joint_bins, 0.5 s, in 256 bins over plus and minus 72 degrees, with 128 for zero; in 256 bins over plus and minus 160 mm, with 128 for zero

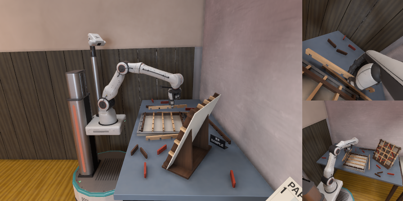R joints 15 27 80 8 104 -146, 623 1 87, 2 8 -100, -1 100 8, 4, tips 21 54 176, 34 79 178, 9 80 178, -14 60 80, -31 59 72. Torso joints 350. Base. Camera 504 -1375 554, -4 96 -29, 100 3 -3

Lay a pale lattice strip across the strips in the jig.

147 127 130 117 141 107 0 128 128 128 128 128 128 128 128 128 128 128 128 128 128 128 128 128 128 128
